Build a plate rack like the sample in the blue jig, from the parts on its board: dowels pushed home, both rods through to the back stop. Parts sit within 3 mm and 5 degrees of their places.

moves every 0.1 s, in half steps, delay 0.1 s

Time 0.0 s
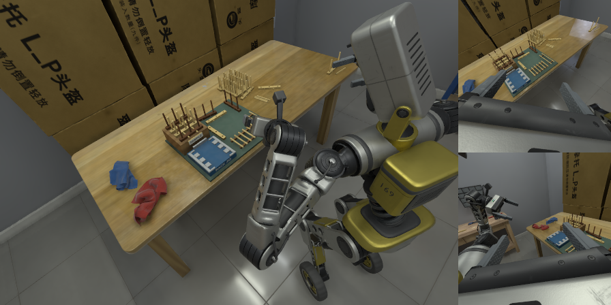C547 R578611429402507481481495598110e642674465 L510618387484550585593536496110e498651305

hold
B502500503
B507500512
B514500524
B521501535
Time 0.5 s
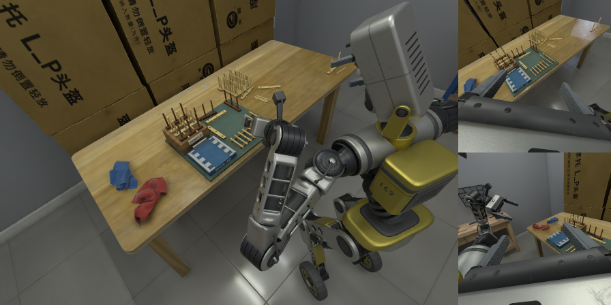C547 R576611430403507479478495597110e640674466 L509618386482549585593536499110e499651305

B527501546
R498500500 L498500500 B533502555
R498500500 B537502563
B541502569
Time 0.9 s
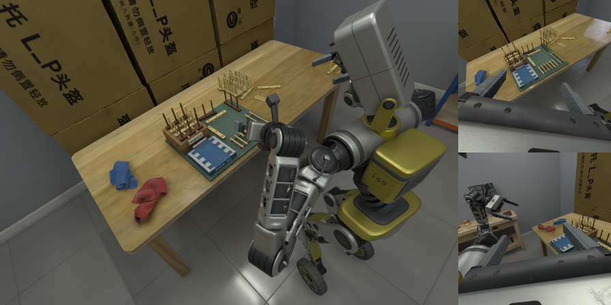C547 R561611436407507465464495593110e622674480 L501618383470549582592536512110e503651301

B543503574
L500500500 B545503577
B545504578
B545503576
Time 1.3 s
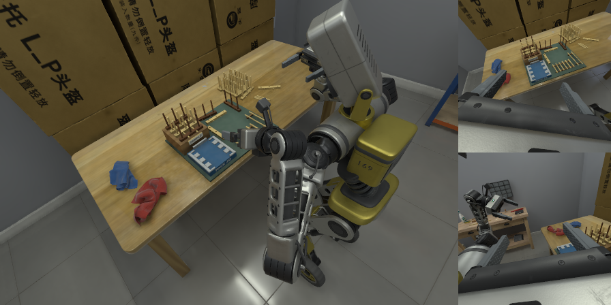C547 R538611441417507444444495583110e588674497 L492618375452549573587536533110e512651297

B543503573
B540503569
B536502562
B532502554
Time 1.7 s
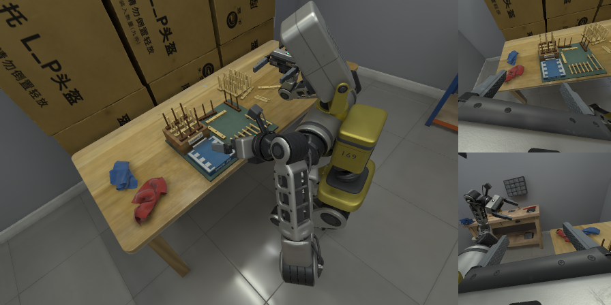C547 R515611440431507428427495569110e551674506 L484618366438550560578536551110e521651294

B526501545
B520501534
B513500522
B506500511
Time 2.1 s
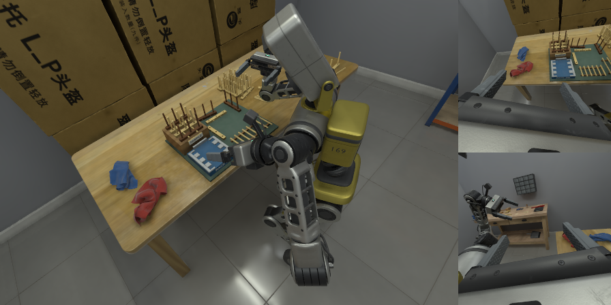C547 R502611438441507420419495559110e527674508 L480618361431550552571536560110e527651294

R502500502 L500500502
hold
hold
R500500500
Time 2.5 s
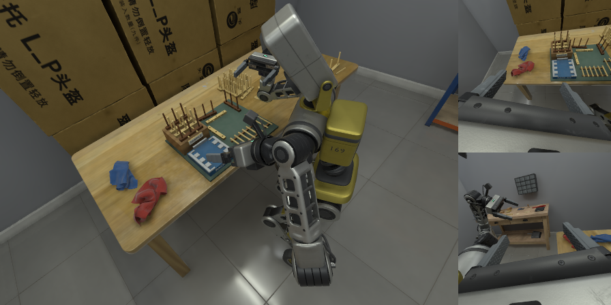C547 R501611438442507419419495558110e524674508 L480618360430550552571536561110e527651293

hold
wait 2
R500506500 L500506500
R500518500e500518500 L500518500e500518500
R500534500e500534500 L500534500e498534500
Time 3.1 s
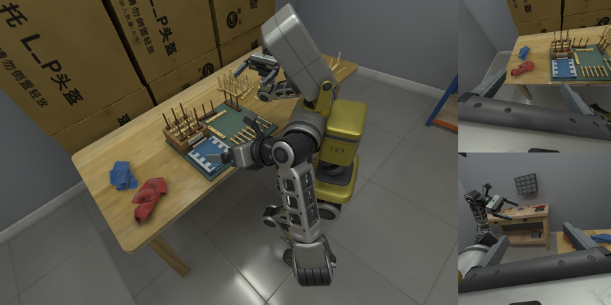C547 R501612438442507419419495558110e524674508 L480619360430549552571536561110e528651293

R498548500e502548500 L500548500e504546501
R500552500e506554499 L500552500e510552500
R500546500e502546498 L500546500e504546501
R500540500e500540500 L500542500e500540500
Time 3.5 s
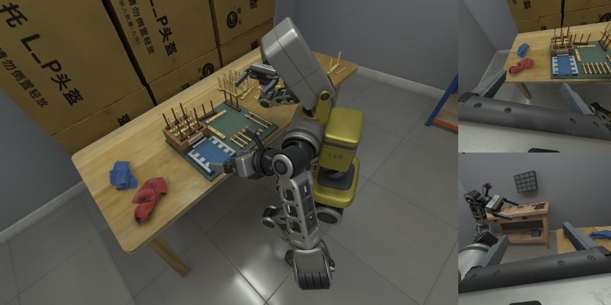C547 R501622438442507419419495558110e525684508 L480629360430549552570536561110e529661294

R500538500e498538500 L500540500e498540500
R500538500e500538500 L500540500e500540500
R500538500e500538500 L500536500e500536500
R500532500e496530501 L500530500e494530499
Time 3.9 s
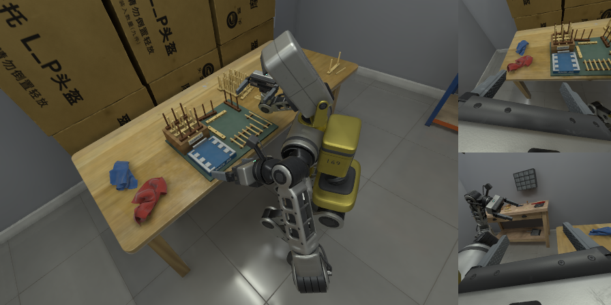C547 R501631438442507419419495558110e525693508 L480638360430549551570536561110e529670294

R500518500e491516502 L500518500e486518499
hold
hold
hold
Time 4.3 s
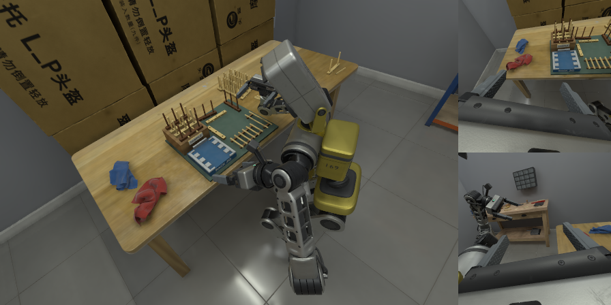C547 R501634438442507419419495558110e523697508 L480641360430550551571536561110e527674293

hold
R497502503500500500460
R485512521503504497460
R470522543508510493460 L500500500
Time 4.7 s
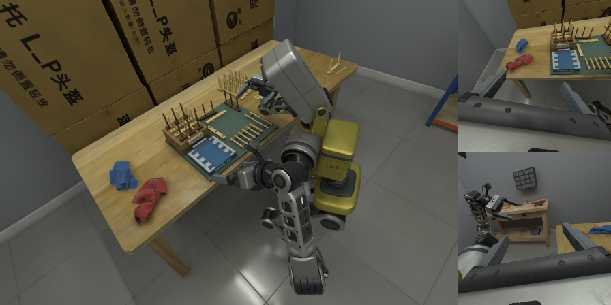C547 R500634438441507419419495558092e524697508 L480641360430550551571536561110e527674293

R456532562510516492468
R447536574510518490500
R444540578511518488500e534514524
R444540580513518486500e530510523
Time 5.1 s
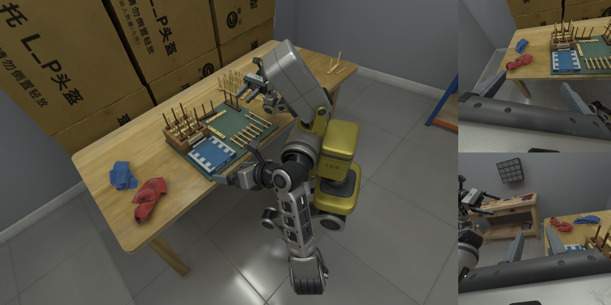C547 R491641452433517427426496567045e530700514 L480641360430549552571536561110e527674293

R442540579511520486500e528506522
R444540580511520486500e528504522
R444542580511520486500e524500520
R444540580509520486500e521498517
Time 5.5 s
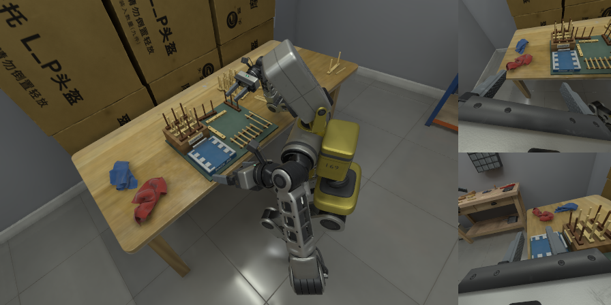C547 R478650470427530439436497576045e537702518 L480641360430550552571536561110e527674293

R444540580509520486500e515496516
R444540578509520486500
R444540578509520486500
R444540580507520485500
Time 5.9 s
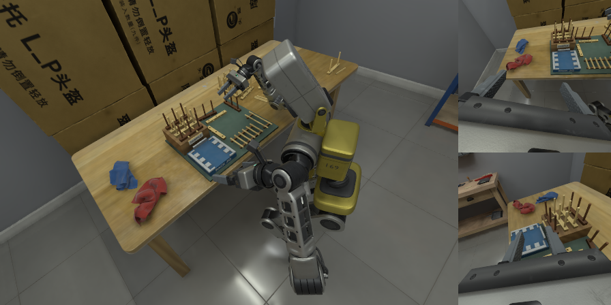C547 R466659487423542453447498585045e540701522 L480641360430549551570536561110e527674293

R446538580507520485500
R446538580507520485500
R444540580507520485500e487482501
R444540580505520485500
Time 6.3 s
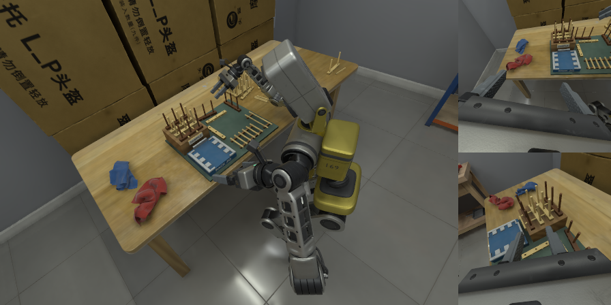C547 R454668505422553467460499592045e541697524 L480641360430549551570536561110e527674293

R444540578505520485500
R446540578505520485500
R447546572503520484500
R453552564503518486500
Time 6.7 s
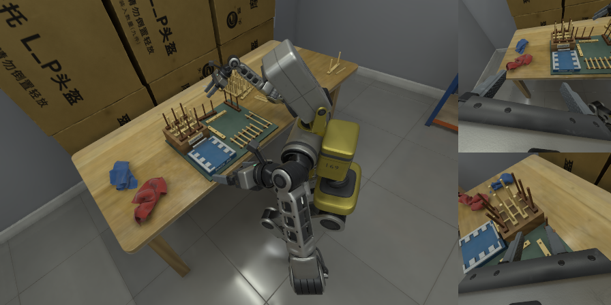C547 R443677522426564480473500596045e537691524 L480641360430549551570536561110e527674293

R468562544502512492500
R483566523501506496500
R494544507
hold
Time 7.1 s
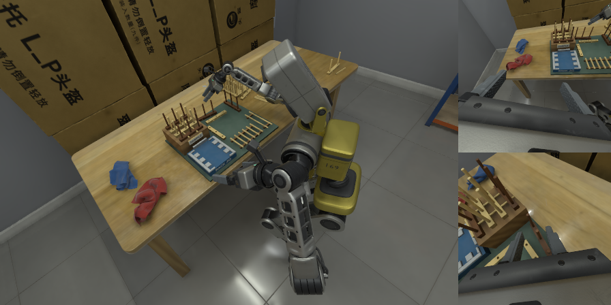C547 R437690531429569485480500598045e535691523 L480641360430550551570536561110e527674293

hold
R500500500
hold
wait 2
R492514498
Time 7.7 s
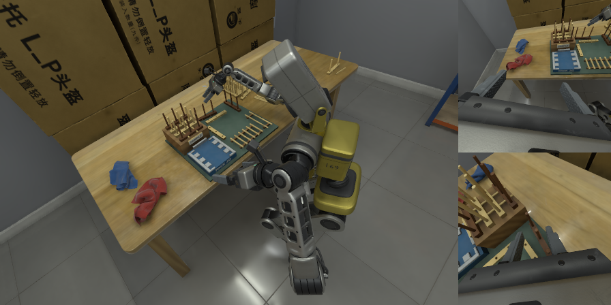C547 R437691531428568486481500598045e535692523 L480641360430550551571536561110e527674293

R484530497e492512488
R480538498500498500500e491516484
R480536498
R482536498
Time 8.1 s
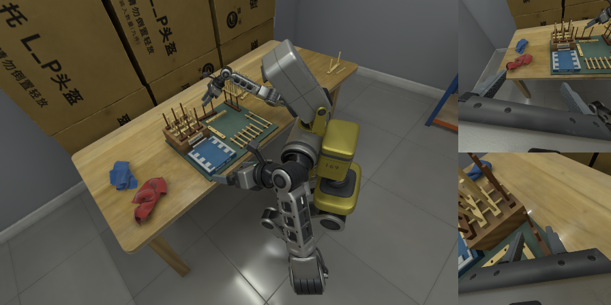C547 R433697530428568485480500598045e534694521 L480641360430550551570536561110e527674293

R484534499502500500500
R490522498
hold
hold
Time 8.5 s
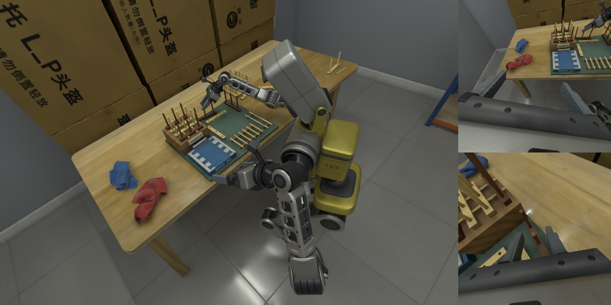C547 R431703530428568486480499598045e533695519 L480641360430550551571536561110e527674293

R500498500500500500460
R500498500500500500460
R500500500500500500477
R500500500
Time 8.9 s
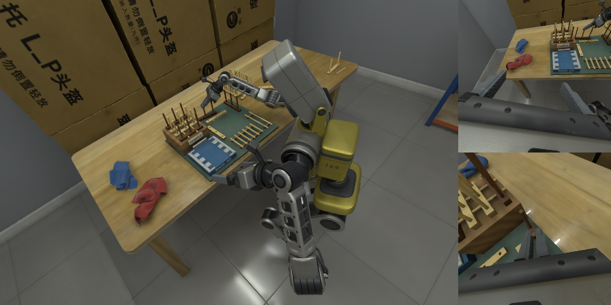C547 R431702530428568486480499598007e533695519 L480641360430550551571536561110e527674293

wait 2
R510470492500498500500
R523444480500496500500
R545448461500492502500
R568474441498490502500
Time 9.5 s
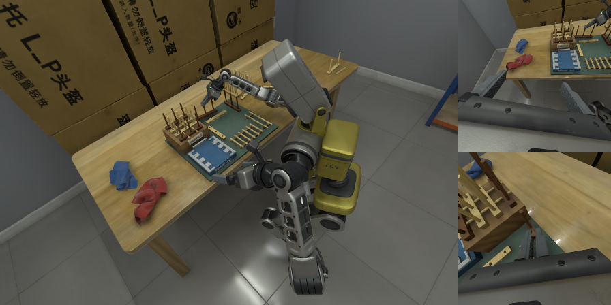C547 R433696528428568485478499598007e533694520 L480641360430550551571536561110e527674293

R578486433498488502500e547542510
R578486431498486502500e544538505
R579486429498486502500
R579486429498488502500
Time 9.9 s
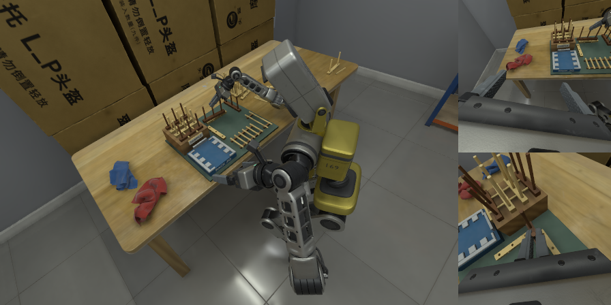C547 R448691514429567478470500596007e543701523 L480641360430550552571536561110e527674293

R575488428498488502500
R566488422496488499500
R528490416496490499500e487514485
R487494411498492502500e455508470
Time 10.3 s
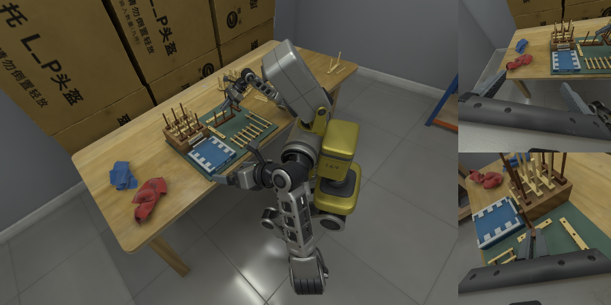C547 R464689498430566471462501593007e550706524 L480641360430550552571536561110e527674293

R449498415e437498462
R431498424e431488458
R424500428e430484454
R424500428500500500500e435484451
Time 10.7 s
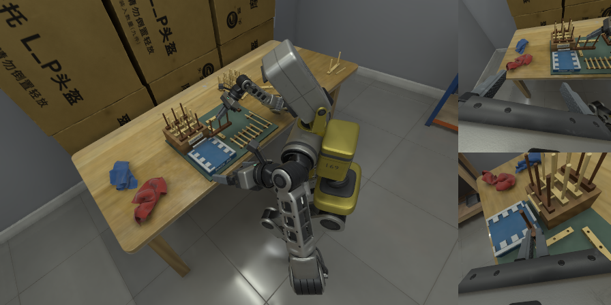C547 R456688481431565468459501591007e538706517 L480641360430550551570536561110e527674293

R423502430
R427502433
R442514446
R461522465
